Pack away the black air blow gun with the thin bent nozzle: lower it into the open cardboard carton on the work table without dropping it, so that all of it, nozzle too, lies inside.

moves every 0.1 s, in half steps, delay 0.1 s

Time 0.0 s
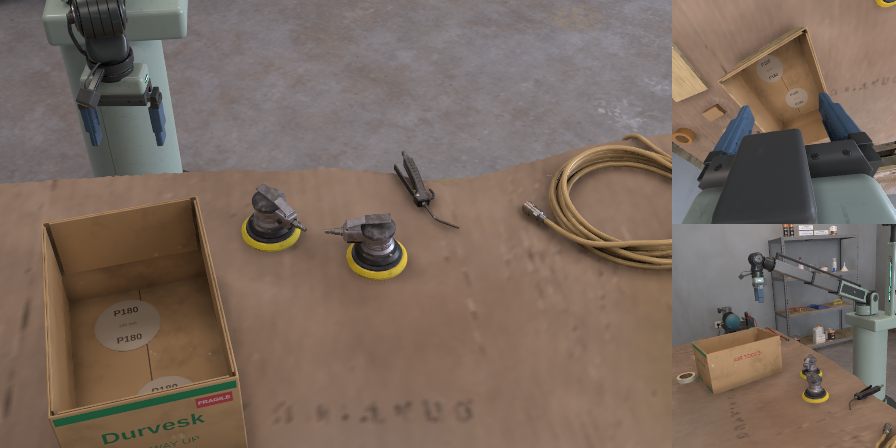C544 R415722525503600497600497497094e407673549

hold
R515506508
R537514520497502499500
R567524536491510496500
R591532548483520493500
R604536551479526488500
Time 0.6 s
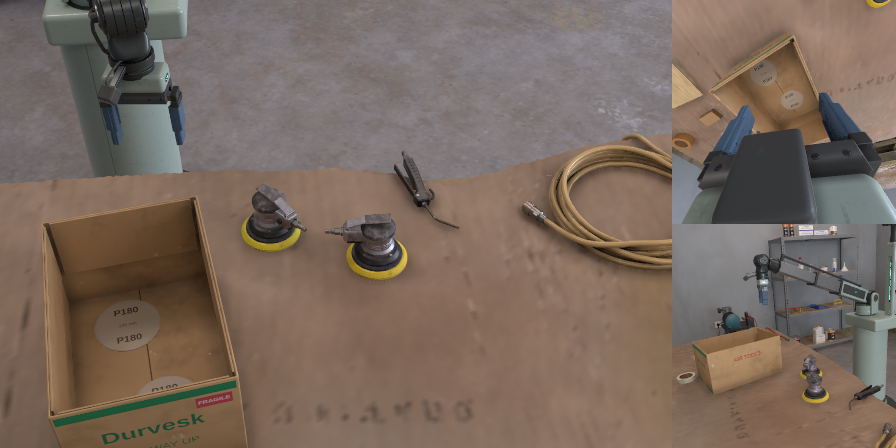C544 R425725531505600493600495492094e413676555

R597534545476530483500
R584528538477534480500
R578522535478534478500
R573520533481534476500
R568520533485534474500
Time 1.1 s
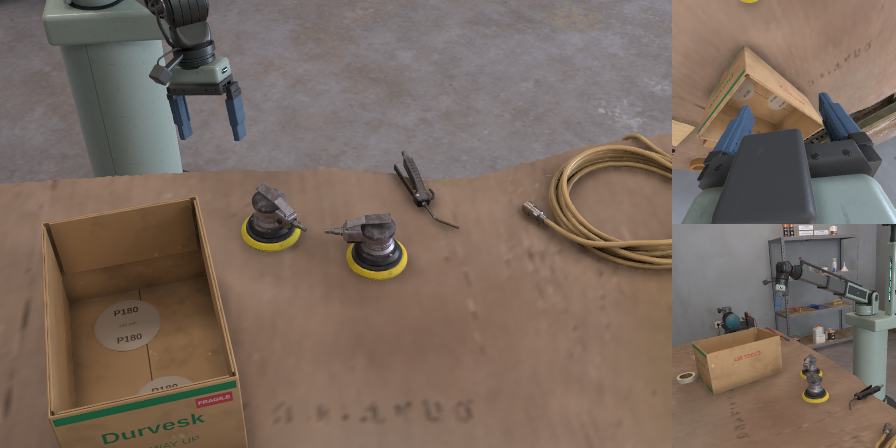C544 R448733542515594470591475467094e429686579

R567522531488536472500
R564520528492536471500
R559520528494534470500
R560518530496534470500
R560518530501534470500
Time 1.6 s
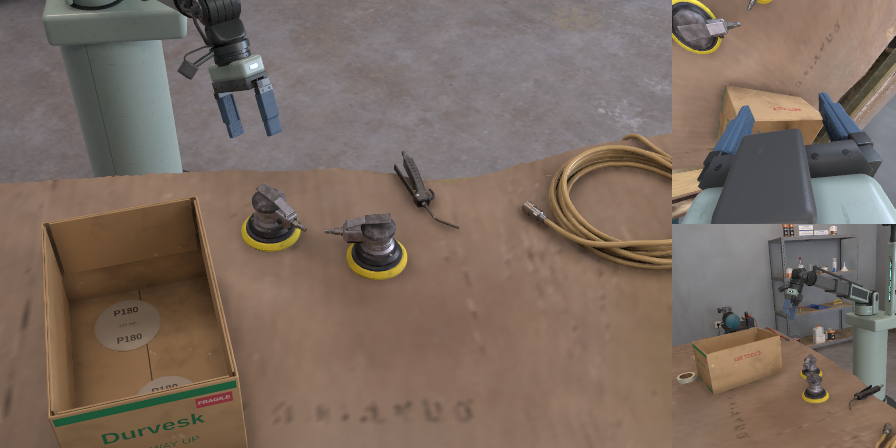C544 R465738550526586456567451444094e437695595

R561520532505534470500
R556522530510534470500
R558522531513536473500
R556522530516534474500
R556522530516534474500
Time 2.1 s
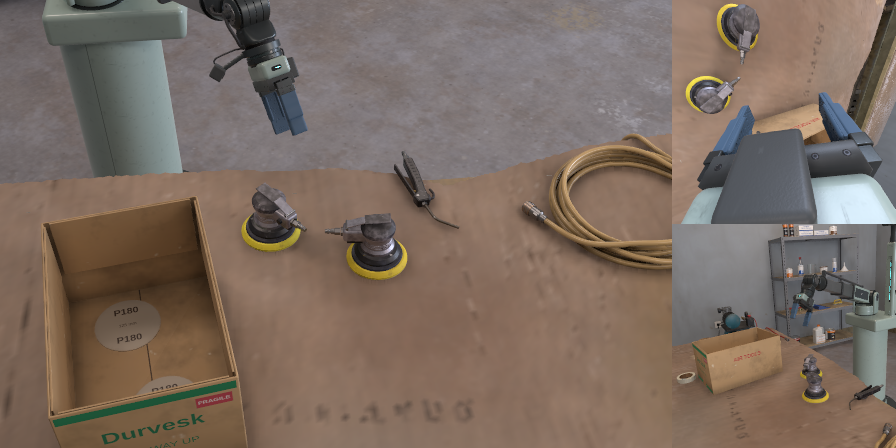C544 R480744559532582453531444423094e447703605

R553524529517534476500
R554524531517534476500
R554522531517534476500
R554522531519534475500
R553524529520534477500
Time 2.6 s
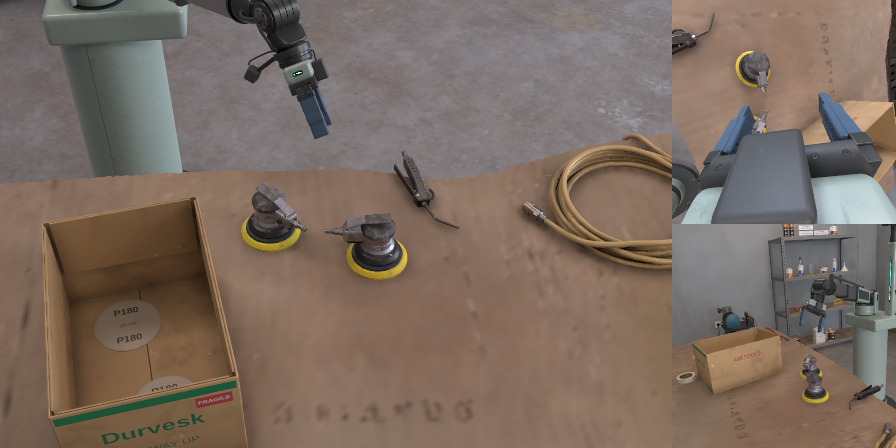C544 R496750568537581455489456411094e460709613

R553528529520536477500
R554528531521534478500
R554528531521534480500
R554530531524534486500
R552532532528534488474
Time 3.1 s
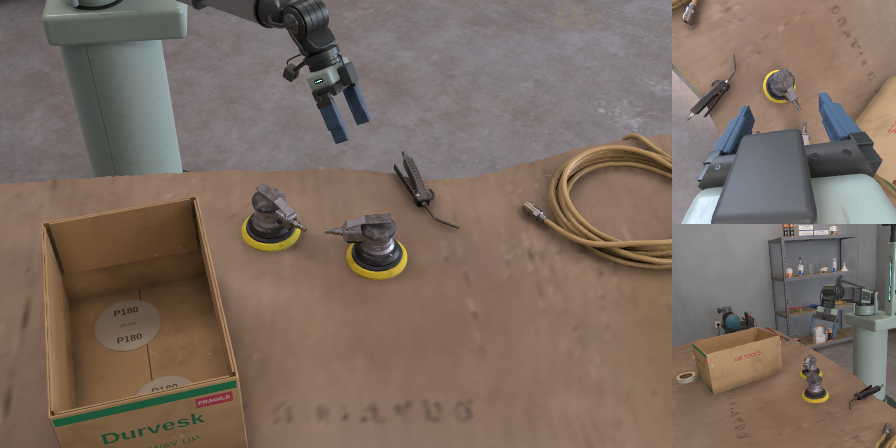C544 R509757576538583459457476413094e469714617

R550534533529534490500
R551536535530536494500
R550538533530534498500
R551540535530534503500
R548544534530534505500
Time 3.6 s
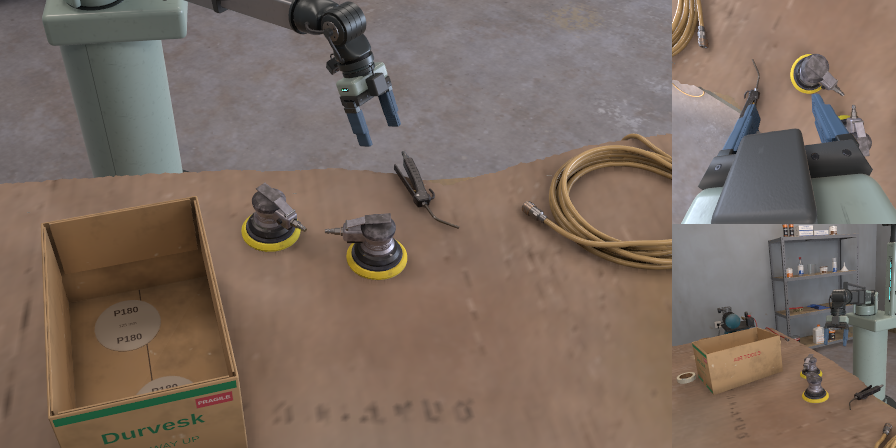C544 R522767584531590471430500428071e485718619

R551548535529534508500
R549552536529534512500
R550556537528532515500
R556570539527532518500
R556582539526532521500
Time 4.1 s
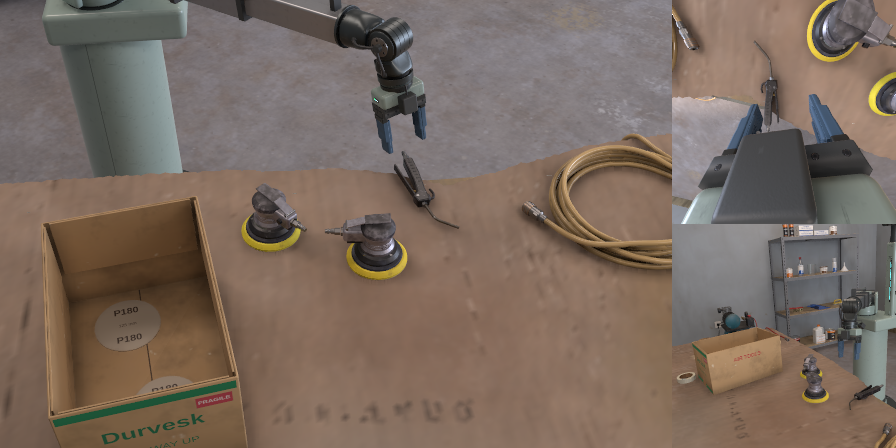C544 R537783595512599490410506457068e511729617

R552584537521526519500
R540580527513516513500
R525560519508508507500
R517544512
R510526506
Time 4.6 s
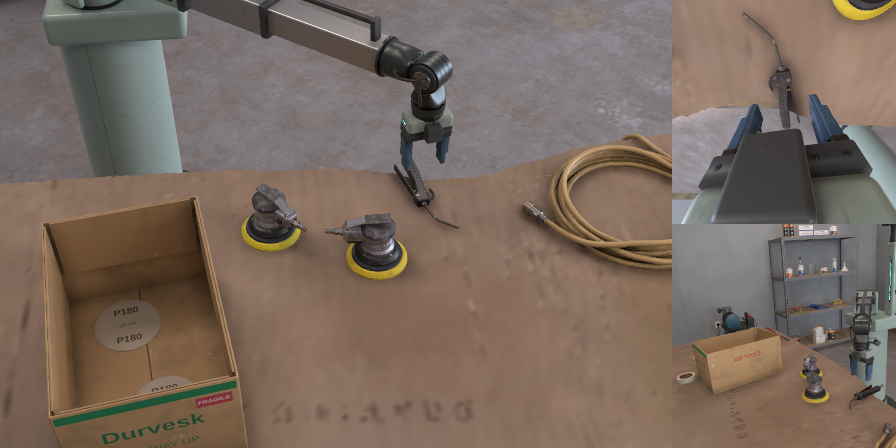C544 R546801602500600500404500471068e526744617

R505514502500500500500
R500504500
R500502500
hold
hold
R502502499
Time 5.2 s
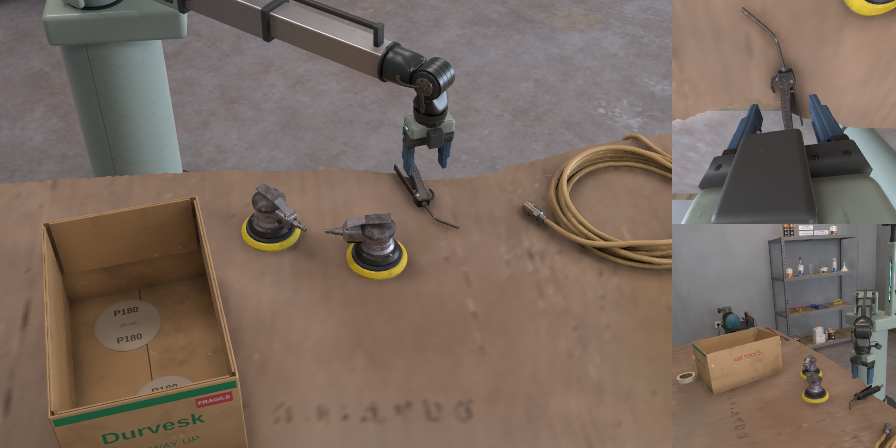C544 R547803602500600500404500471068e527746617

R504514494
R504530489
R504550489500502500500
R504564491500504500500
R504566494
